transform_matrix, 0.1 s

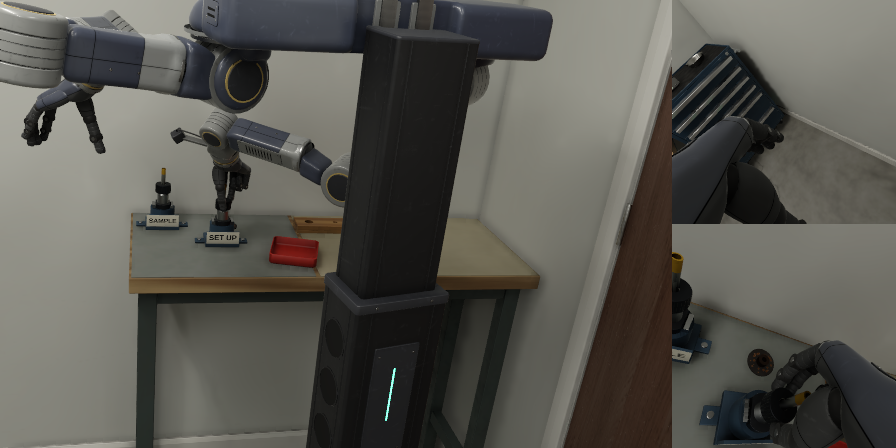R 559 37 102, 0 0 -100, 82 -58 0, 26, tips 8 23 124, 25 64 125, 7 65 125, -10 41 58, -21 40 53. L 361 400 313, 11 -9 -99, -65 -76 0, 96, tips 15 12 123, 21 -106 124, 4 -106 125, -13 -107 122, -28 -104 102. Base. Camera -956 568 704, 81 -45 -37, -44 -89 11
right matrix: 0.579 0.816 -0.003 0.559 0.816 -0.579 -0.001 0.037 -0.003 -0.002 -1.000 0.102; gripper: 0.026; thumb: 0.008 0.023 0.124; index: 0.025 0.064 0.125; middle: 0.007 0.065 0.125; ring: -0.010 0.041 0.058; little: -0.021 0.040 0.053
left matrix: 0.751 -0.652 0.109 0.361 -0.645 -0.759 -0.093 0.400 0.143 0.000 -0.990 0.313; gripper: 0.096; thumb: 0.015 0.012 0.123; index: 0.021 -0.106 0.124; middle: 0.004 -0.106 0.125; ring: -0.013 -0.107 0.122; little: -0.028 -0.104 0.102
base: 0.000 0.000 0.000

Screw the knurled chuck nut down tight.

right matrix: 0.764 0.646 -0.002 0.559 0.646 -0.764 -0.001 0.037 -0.003 -0.001 -1.000 0.101; gripper: 0.010; thumb: 0.021 0.056 0.113; index: 0.022 0.049 0.119; middle: 0.005 0.046 0.118; ring: -0.010 0.041 0.057; little: -0.021 0.041 0.052
left matrix: 0.751 -0.652 0.109 0.360 -0.645 -0.758 -0.092 0.400 0.143 -0.001 -0.990 0.314
